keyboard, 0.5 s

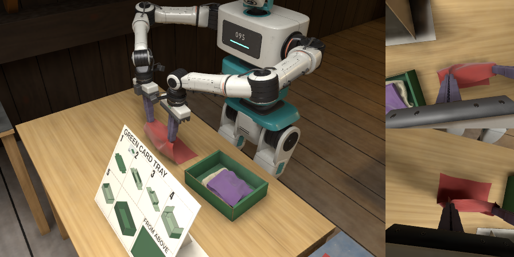R -176 812 1174, 7 99 -10, 57 -12 -81, 2. L -82 810 1045, -13 99 5, -57 -12 81, 3. Base. Camera 920, 0 59 81, 100 0 0

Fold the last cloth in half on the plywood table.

R> d25 f32 w19 k4 e2 j7 L> d23 f34 w18 k5 j6
